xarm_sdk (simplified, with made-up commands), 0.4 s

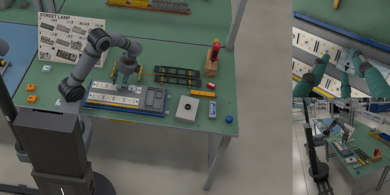R 469 -166 73, -1 28 -96, 88 -46 -14, 50. Base. Camera -782 -449 1453, 65 6 -76, 14 -99 3
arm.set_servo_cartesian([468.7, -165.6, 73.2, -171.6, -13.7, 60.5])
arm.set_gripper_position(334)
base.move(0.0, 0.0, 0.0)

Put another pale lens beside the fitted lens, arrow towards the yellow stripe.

arm.set_servo_cartesian([470.5, -164.9, 84.5, -171.5, -13.8, 59.1])
arm.set_gripper_position(297)
